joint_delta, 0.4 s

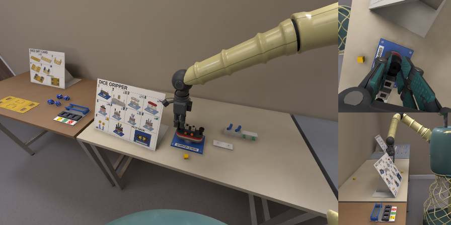R joints 132 22 50 116 -60 -57 -9, 615 -3 130, 0 0 -100, 99 -16 -1, 22. Torso joints 597. Base. Camera 135 7 604, 76 7 -65, 9 -100 0

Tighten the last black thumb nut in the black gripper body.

R517486480499521517627492 T499 B500500500
